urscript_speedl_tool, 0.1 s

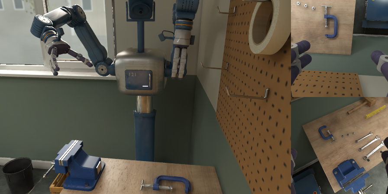R -274 140 756, 64 61 -47, -59 0 -81, 126, tips 0 -75 146, 12 74 147, -12 74 147. L 115 154 717, -10 99 -5, 14 6 99, 91, tips 0 57 146, 12 -51 147, -12 -51 147. Camera 597, 0 33 94, 100 0 0

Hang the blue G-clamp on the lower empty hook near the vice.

speedl(in_tool([0.000, 0.000, 0.000, 0.00, 0.00, 0.00]), a=5) # right
rq_move(0) # right
set_thumb([0.000, 0.000, 0.000]) # right
set_index([0.000, 0.000, 0.000]) # right
set_middle([0.000, 0.000, 0.000]) # right
speedl(in_tool([0.042, -0.056, 0.186, -0.16, -0.21, 0.93]), a=5) # left
rq_move(103) # left
set_thumb([0.000, -0.028, 0.000]) # left
set_index([0.000, 0.031, -0.001]) # left
set_middle([0.000, 0.031, -0.001]) # left
